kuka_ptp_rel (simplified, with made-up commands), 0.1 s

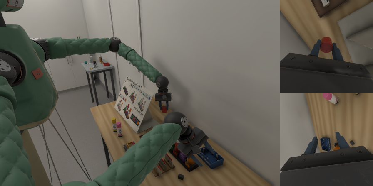R joints 43 61 -53 108 -142 71 123, 821 -446 209, 57 -15 -81, -82 -24 -53, 60. L joints 85 31 -113 87 -96 61 -55, 843 132 96, 6 -2 -100, -91 41 -6, 36. Torso joints 813. Base. Camera 500 -892 756, 15 89 -44, 98 -20 -7

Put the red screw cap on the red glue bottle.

L: PTP_REL {A1 0.28, A2 -0.43, A3 0.66, A4 0.69, A5 -3.68, A6 -1.46, A7 9.53}
L: GRIP(34.4)
